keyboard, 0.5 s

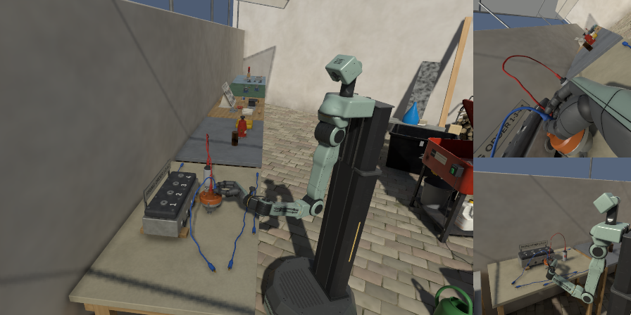R -67 727 1238, -100 2 1, 1 -5 100, 10, tips 20 39 149, 31 68 150, 8 68 149, -14 52 67. Base. Camera 870, 2 40 91, 100 -4 0

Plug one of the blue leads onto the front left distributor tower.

> d4 f1 s1 x10
